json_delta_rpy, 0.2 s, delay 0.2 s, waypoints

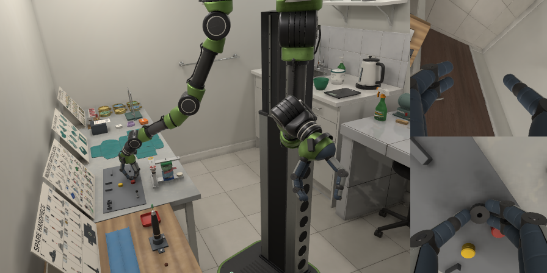R 468 -558 823, -1 2 -100, -60 80 2, 19, tips 0 -19 145, 12 17 147, -12 17 146. L 388 561 1229, 41 46 -79, -38 87 31, 67, tips 0 42 145, 12 -42 147, -12 -41 147. Base. Camera 986 983 1705, -50 -77 -40, -81 58 -8

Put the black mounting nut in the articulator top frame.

{"right": {"position": {"x": 9.2, "y": 30.3, "z": 80.0}, "rotation": {"roll": -0.3, "pitch": -0.2, "yaw": 5.8}, "grip": 0.03, "thumb": {"thumb_x": 0.0, "thumb_y": 10.1, "thumb_z": -3.2}, "index": {"index_x": 0.0, "index_y": -8.3, "index_z": -2.5}, "middle": {"middle_x": 0.0, "middle_y": -6.9, "middle_z": -2.3}}, "left": {"position": {"x": 0.3, "y": 0.2, "z": -0.5}, "rotation": {"roll": -0.1, "pitch": 0.4, "yaw": -0.4}, "thumb": {"thumb_x": 0.0, "thumb_y": -0.1, "thumb_z": 0.0}, "index": {"index_x": 0.0, "index_y": -0.2, "index_z": 0.0}, "middle": {"middle_x": 0.0, "middle_y": -0.3, "middle_z": 0.0}}, "base": {"forward": -0.1, "left": -0.2, "turn_left": 0.0}}
